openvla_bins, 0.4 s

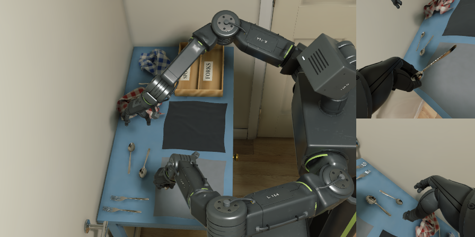R -142 14 1464, 9 60 79, -99 -4 14, 64, tips 13 3 105, 20 82 106, 5 77 105, -8 34 56, -18 33 50. L -27 227 1392, 20 69 70, 84 25 -49, 0, tips 12 -34 104, 20 -47 105, 5 -48 104, -9 -36 47, -18 -35 43. Base. Camera 2154, -8 -60 -79

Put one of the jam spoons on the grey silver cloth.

111 141 165 128 129 130 181 128 128 128 128 120 128 128 125 128 128 128 128 128 128 128 164 134 142 118 110 87 0 128 128 128 128 128 128 128 128 128 128 128 128 128 128 128 128 128 128
